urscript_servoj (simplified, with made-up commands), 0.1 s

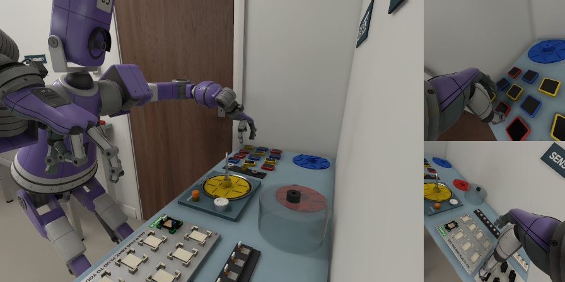R joints 97 65 -28 128 82 -96 33, 447 -230 1034, -1 0 -100, 94 35 0, 96, tips 15 -12 123, 24 105 124, 6 106 125, -10 40 67. L joints 64 89 -36 110 50 -84 96, 458 520 874, 8 -2 -100, -34 -94 -1, 55, tips 15 -12 124, 24 -82 125, 7 -82 125, -10 -40 66. Torso joints 329. Base. Camera 798 -422 1193, -46 83 -31, 88 48 -2
right: servoj([1.6892, 1.1317, -0.4921, 2.2322, 1.4360, -1.6830, 0.5783])
right: rq_move(0)
right: set_thumb([0.015, -0.012, 0.123])
right: set_index([0.024, 0.105, 0.124])
right: set_middle([0.006, 0.106, 0.125])
right: set_ring([-0.010, 0.040, 0.067])
left: servoj([1.1198, 1.5564, -0.6230, 1.9214, 0.8719, -1.4576, 1.6672])
left: rq_move(108)
left: set_thumb([0.015, -0.012, 0.124])
left: set_index([0.024, -0.082, 0.125])
left: set_middle([0.007, -0.082, 0.125])
left: set_ring([-0.010, -0.040, 0.066])
set_torso([0.329])
set_base([0.000, 0.000, 0.0000])

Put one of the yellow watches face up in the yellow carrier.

right: set_index([0.023, 0.106, 0.124])
right: set_ring([-0.010, 0.040, 0.066])
left: servoj([1.1550, 1.4538, -0.5977, 1.7488, 0.8286, -1.6380, 1.7109])
left: rq_move(109)
